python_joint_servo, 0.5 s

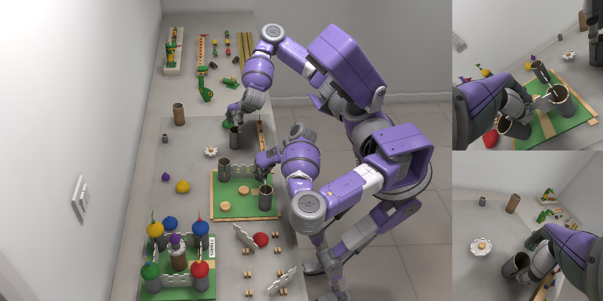R joints 151 57 -127 130 -106 101 -38, 421 -298 963, 0 0 -100, 27 -96 0, 56, tips 15 11 125, 24 82 125, 6 82 125, -10 40 66. L joints 113 23 -87 137 48 -101 100, 384 -25 957, 2 -4 -100, -99 16 -3, 0, tips 15 -41 124, 24 -54 125, 6 -55 125, -10 -43 57. Torso joints 396. Base. Camera 715 859 1976, -15 -70 -69, -97 23 -2
right.servo_j([2.636, 0.999, -2.225, 2.272, -1.848, 1.765, -0.663])
right.gripper.move(0.056)
right.move_thumb(0.015, 0.011, 0.125)
right.move_index(0.024, 0.082, 0.125)
right.move_middle(0.006, 0.082, 0.125)
right.move_ring(-0.010, 0.040, 0.066)
left.servo_j([1.968, 0.408, -1.519, 2.399, 0.837, -1.760, 1.739])
left.gripper.move(0.000)
left.move_thumb(0.015, -0.041, 0.124)
left.move_index(0.024, -0.054, 0.125)
left.move_middle(0.006, -0.055, 0.125)
left.move_ring(-0.010, -0.043, 0.057)
torso.move(0.396)
base.move(0.000, 0.000, 0.000)

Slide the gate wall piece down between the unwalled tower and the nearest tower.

right.move_ring(-0.010, 0.040, 0.065)
left.servo_j([1.923, 0.417, -1.572, 2.395, 0.757, -1.736, 1.741])
left.move_thumb(0.018, -0.058, 0.118)
left.move_index(0.022, -0.045, 0.122)
left.move_middle(0.005, -0.047, 0.121)
